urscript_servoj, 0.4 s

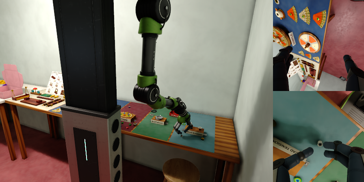R joints 20 -11 82 -33 -41 -127, 383 -369 830, 0 0 -100, -60 80 0, 22, tips 0 -20 129, 12 19 131, -12 19 130. L joints 33 -23 128 -28 -111 -35, 282 427 1048, 33 34 -88, -94 6 -33, 126, tips 0 75 145, 12 -74 147, -12 -74 147. Torso joints 834. Base. Camera -689 -454 1441, 89 36 -29, 38 -93 0
servoj([0.3414, -0.1982, 1.4372, -0.5736, -0.7117, -2.2087]) # right
rq_move(210) # right
set_thumb([0.000, -0.020, 0.129]) # right
set_index([0.012, 0.019, 0.131]) # right
set_middle([-0.012, 0.019, 0.130]) # right
servoj([0.5768, -0.3977, 2.2309, -0.4955, -1.9317, -0.6080]) # left
rq_move(0) # left
set_thumb([0.000, 0.075, 0.145]) # left
set_index([0.012, -0.074, 0.147]) # left
set_middle([-0.012, -0.074, 0.147]) # left
set_torso([0.834])
set_base([0.000, 0.000, 0.0000])

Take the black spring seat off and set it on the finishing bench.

servoj([0.3654, -0.1276, 1.5688, -0.4593, -0.8781, -2.3790]) # right
rq_move(211) # right
set_index([0.012, 0.019, 0.130]) # right
servoj([0.5750, -0.3970, 2.2304, -0.4957, -1.9330, -0.6068]) # left
